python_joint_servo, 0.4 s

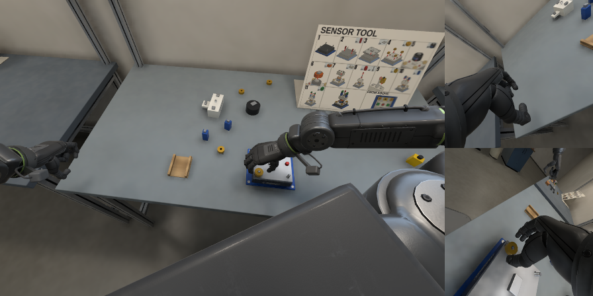R joints 81 91 -115 139 78 -34 -23, 300 -229 78, 0 -1 -100, 40 91 -1, 40, tips 13 13 105, 18 65 105, 4 66 105, -11 66 102, -23 68 92. L joints 106 70 -124 118 63 -38 38, 491 256 132, 0 0 -100, -92 40 0, 20, tips 14 -17 90, 14 -62 92, 5 -36 62, -9 -34 55, -18 -32 50. Torso joints 747. Base. Head -23 57. Camera 116 -27 584, 50 -21 -84, -39 -92 0
right.servo_j([1.422, 1.595, -2.000, 2.428, 1.360, -0.587, -0.400])
right.gripper.move(0.040)
right.move_thumb(0.013, 0.013, 0.105)
right.move_index(0.018, 0.065, 0.105)
right.move_middle(0.004, 0.066, 0.105)
right.move_ring(-0.011, 0.066, 0.102)
right.move_little(-0.023, 0.068, 0.092)
left.servo_j([1.852, 1.214, -2.167, 2.061, 1.092, -0.668, 0.666])
left.gripper.move(0.020)
left.move_thumb(0.014, -0.017, 0.090)
left.move_index(0.014, -0.062, 0.092)
left.move_middle(0.005, -0.036, 0.062)
left.move_ring(-0.009, -0.034, 0.055)
left.move_little(-0.018, -0.032, 0.050)
torso.move(0.747)
base.move(0.000, 0.000, 0.000)
head.move(-0.399, 0.998)

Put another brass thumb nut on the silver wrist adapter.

right.servo_j([1.381, 1.562, -2.028, 2.393, 1.304, -0.531, -0.383])
right.move_thumb(0.013, 0.013, 0.104)
right.move_index(0.018, 0.066, 0.105)
right.move_ring(-0.010, 0.066, 0.102)
left.move_thumb(0.014, -0.016, 0.091)
left.move_index(0.015, -0.062, 0.091)
left.move_little(-0.017, -0.032, 0.049)
